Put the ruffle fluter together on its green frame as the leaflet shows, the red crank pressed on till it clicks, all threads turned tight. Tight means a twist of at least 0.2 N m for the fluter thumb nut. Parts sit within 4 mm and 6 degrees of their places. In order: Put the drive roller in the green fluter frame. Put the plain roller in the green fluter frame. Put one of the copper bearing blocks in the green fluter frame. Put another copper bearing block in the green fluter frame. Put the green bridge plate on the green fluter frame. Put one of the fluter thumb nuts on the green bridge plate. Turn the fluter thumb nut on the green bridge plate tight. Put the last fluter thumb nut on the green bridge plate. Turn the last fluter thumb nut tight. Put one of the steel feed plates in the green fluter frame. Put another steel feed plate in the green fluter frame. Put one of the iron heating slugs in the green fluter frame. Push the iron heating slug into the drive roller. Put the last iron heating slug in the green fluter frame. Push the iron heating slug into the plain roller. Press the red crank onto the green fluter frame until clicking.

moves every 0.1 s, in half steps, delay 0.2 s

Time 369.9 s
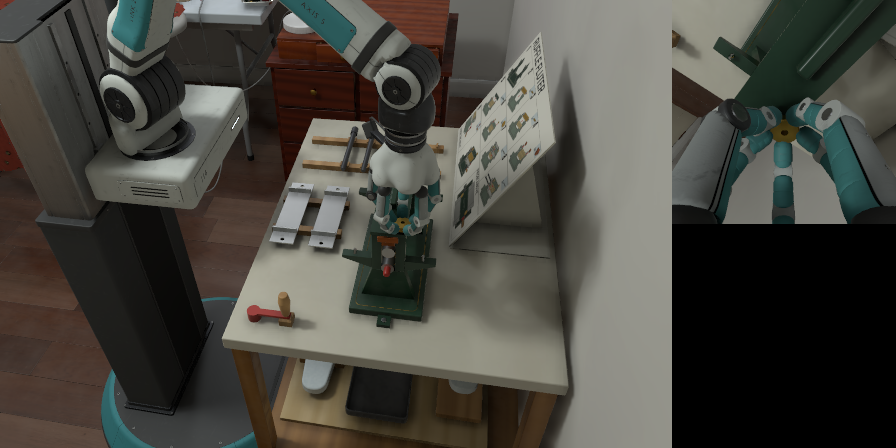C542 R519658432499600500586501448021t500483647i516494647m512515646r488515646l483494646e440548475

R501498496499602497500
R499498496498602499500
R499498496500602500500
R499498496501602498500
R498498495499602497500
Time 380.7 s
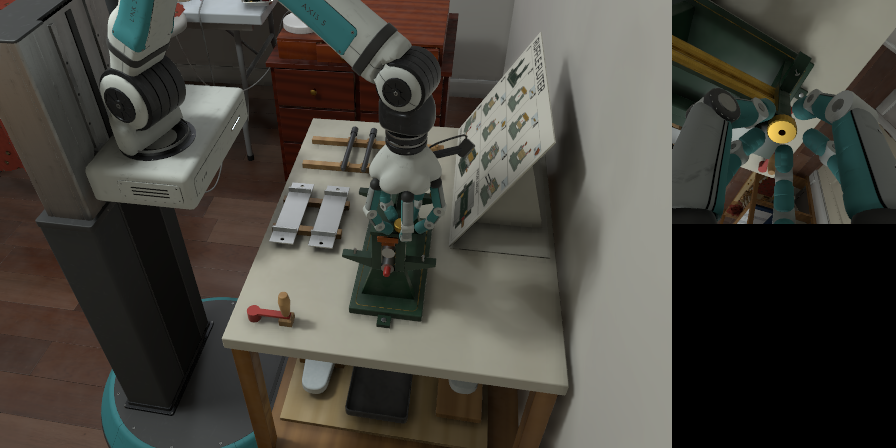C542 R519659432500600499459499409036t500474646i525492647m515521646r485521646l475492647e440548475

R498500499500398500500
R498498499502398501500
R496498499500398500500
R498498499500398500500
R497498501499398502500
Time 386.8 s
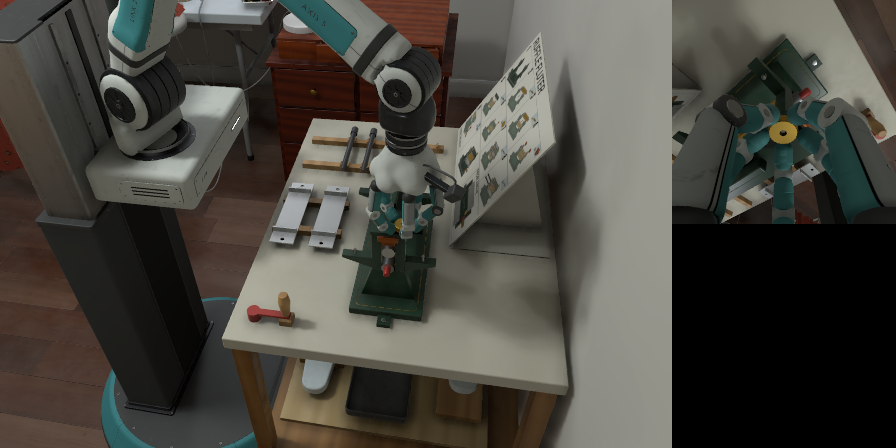C542 R519659432500600500404500526026t500480646i518494647m512517647r486518646l480492647e440548475

Rm501501500r500501500l499500500
R500498500500470500500r501499500
R500498500500426500500
R497500501500404500500
R496500501500398500500
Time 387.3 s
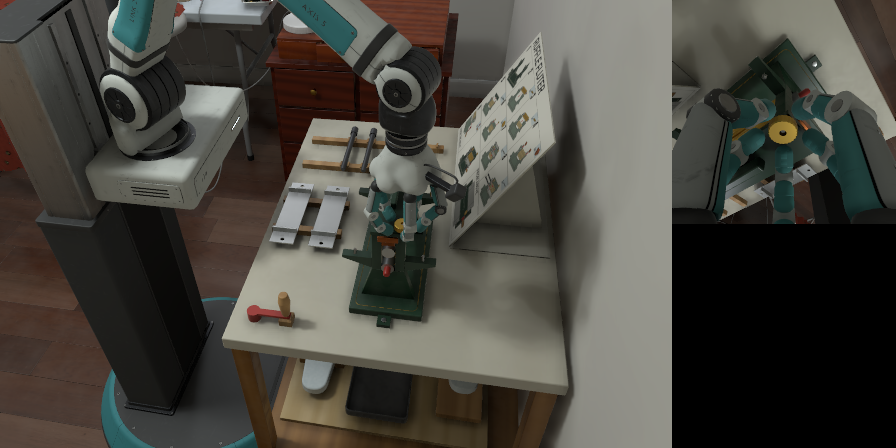C542 R519659432500600500401500517037t500474646i524492647m515521647r484522646l475492647e440548475

R498498499500398500500
R498498499500398500500
R498498499500398500500
R498498499500398500500
R498498499500398500500
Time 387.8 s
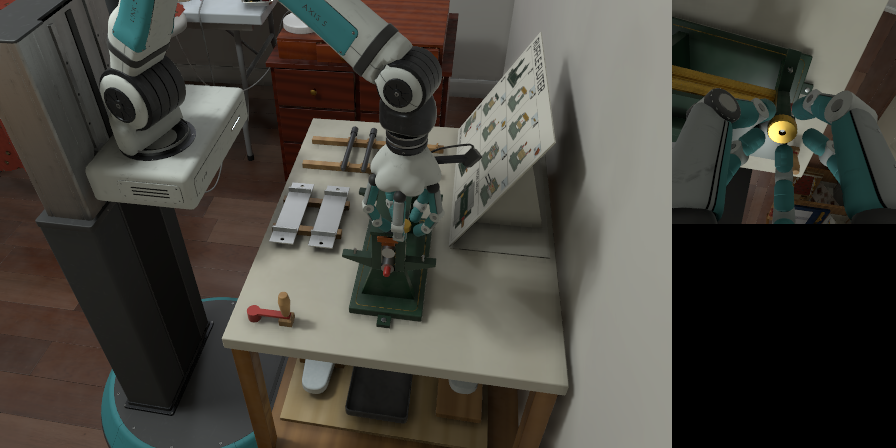C542 R519659432500600500437499422036t500474646i524492647m515521647r484521647l475492647e440548475

R498498499500398500500
R498498499500398500500
R498498499500398500500
R498500499500398500500
R497500501499398502500
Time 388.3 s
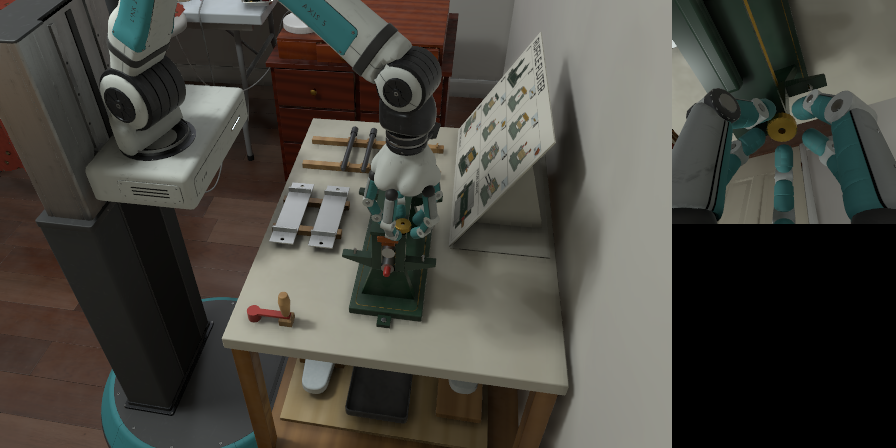C542 R519659432500600499520499402036t500474646i524492647m515521647r484521647l475492647e440548475

R497498501499398502500
R498498499500398500500
R498498499500398500500
R498498499500398500500
R498498499500398500500
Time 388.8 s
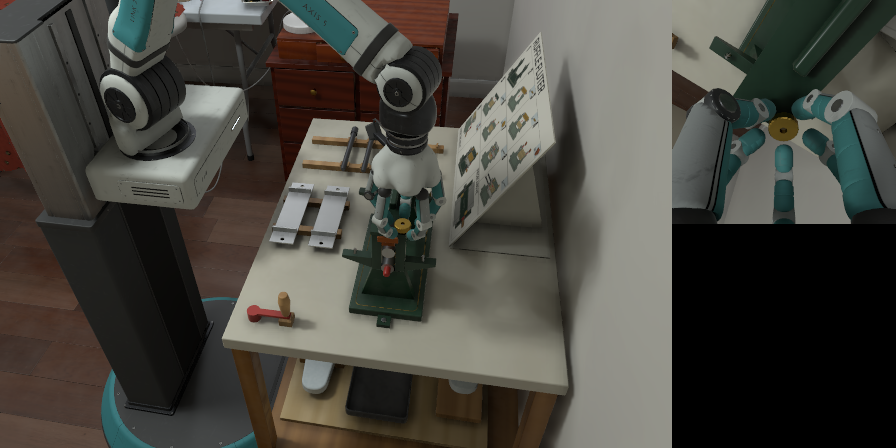C542 R519659432500600499593500463036t500474646i524492647m515521647r484521647l475492647e440548475

R498498499500398500500
R497498501499398502500
R496498501499398502500
R498500499500398500500
R498498499500398500500
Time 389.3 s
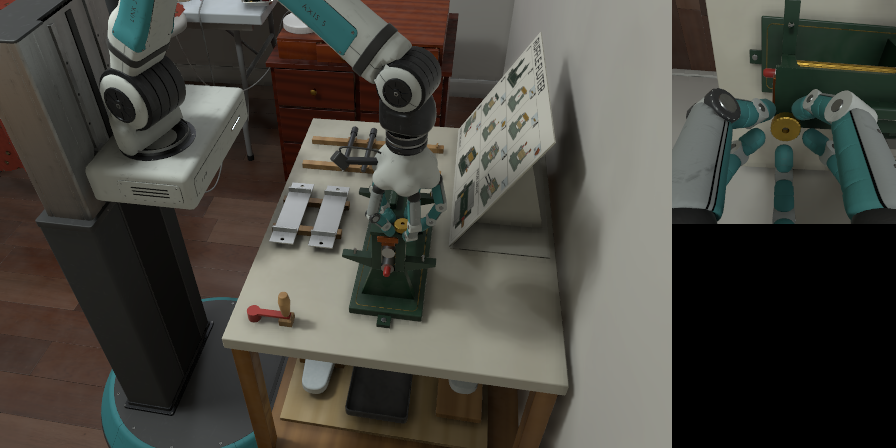C542 R519659432500600499582501557036t500474646i524492647m515521647r484521647l475492647e440548475

R498498499500398500500
R498498499500398500500
R498498499500398500500
R498498499500398500500t500503500i497502500m498497500r502498500l503501500
R498498499500398500500t500505500i495502500m497496500r503496500l505502500
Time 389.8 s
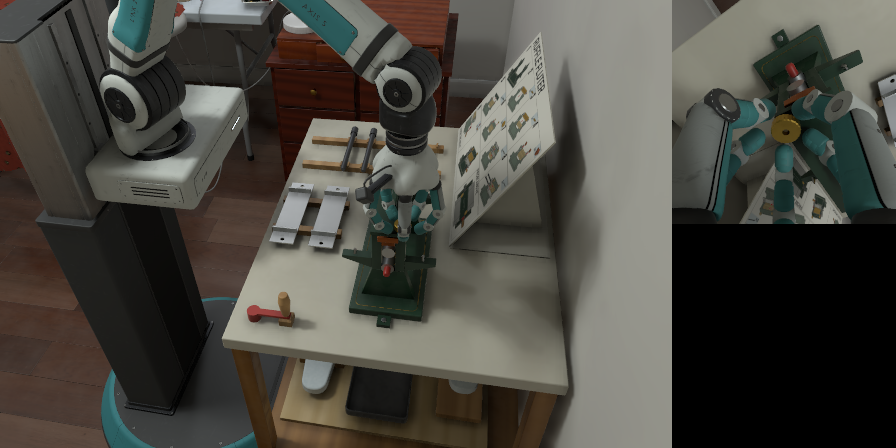C542 R519659432500600500498500600036t500474646i524492647m515521647r484521647l475492647e440548475

R497500501500414500500i495502500m497496500r503496500
R497500501500454500500t500505500i494502500m497496500r503496500l505502500
R498498499t500505500i494502500m497496500r503496500l505502500
Rt500505500i494502500m500499500r503496500l505502500
Rt500501499i496501498m498496498r502497498l504501498
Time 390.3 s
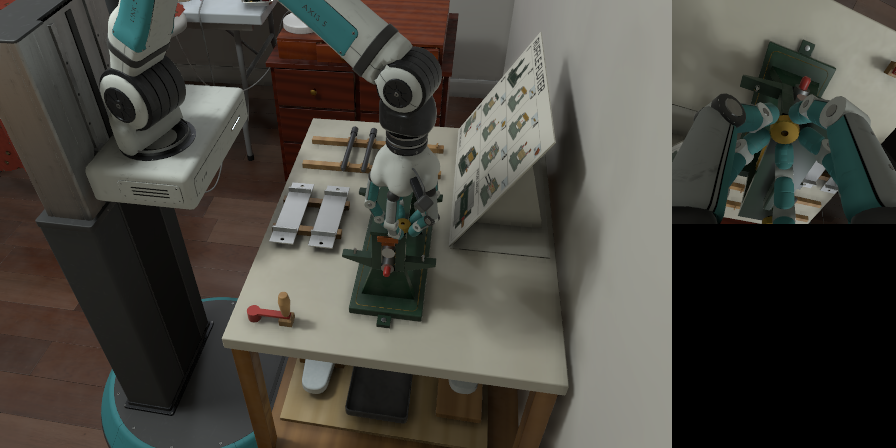C542 R519659432500600500427500569025t500481647i519494647m512517647r488517647l481494647e440548475

R498500499500516500500t500508495i486505491m491487492r509488492l514504492
R498500499500556500500t500515491i477507484m485479485r514480485l522507485
R498498499500588500500t500518489i473509481m483477482r516477482l526508482
R498498499499600497500i474510482
R498496499499602497500i475511482l524508483
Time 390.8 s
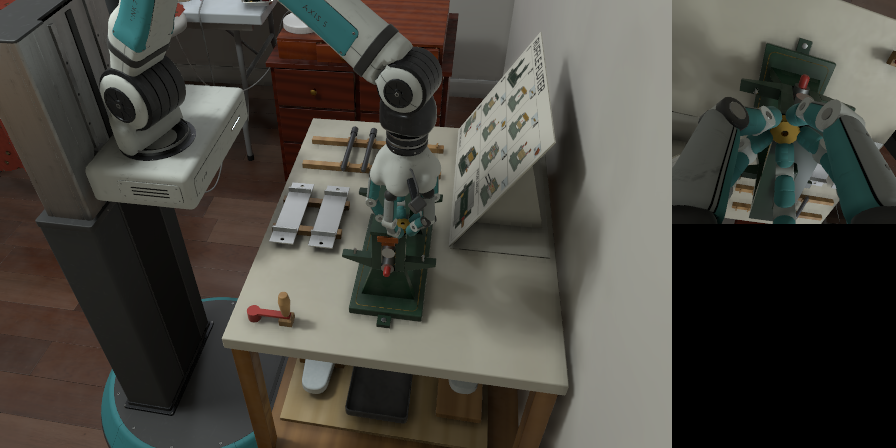C542 R519659432499600500442500581021t500483646i516494647m511516647r489516647l483494646e440549475

R498496499500600500500t500516490r514477483
R500496500500600500500
R500496500501600498500
R500496500501600498500
R500496500498602499500
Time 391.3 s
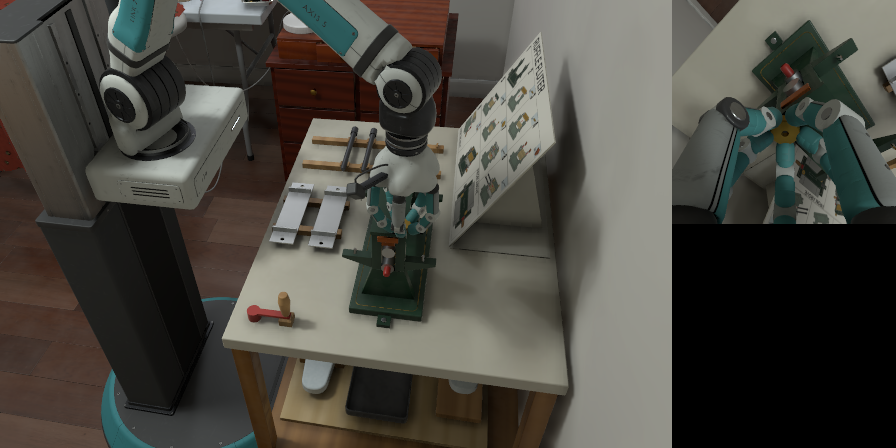C542 R519659432499600500534501594021t500483646i516494647m511516647r490516646l484494646e440549475

R501496498498602499500
R501496498501600498500
R501496498501600498500i475512482r513477483l523509484
R501496498498602499500
R501496498498602499500
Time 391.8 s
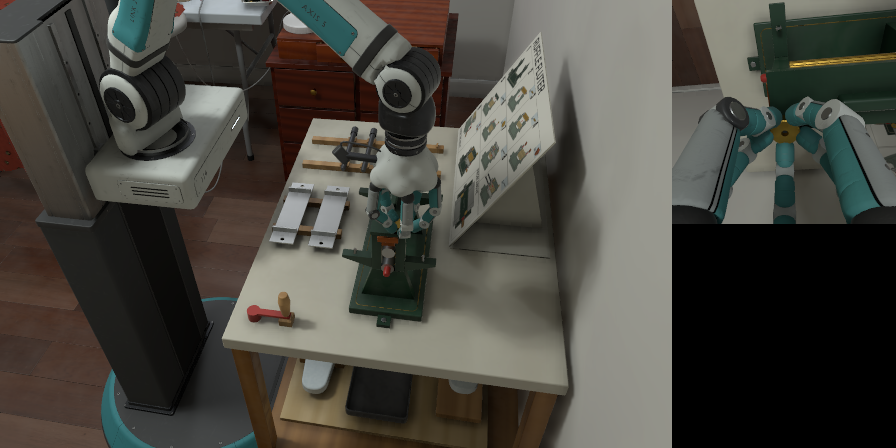C542 R519659432499600500597501525021t500483646i516493647m511515646r490516646l484494646e440549475

R501496496499600497500
R501496496499584497500
R501496496501546498500t500517490i475513482
hold
hold
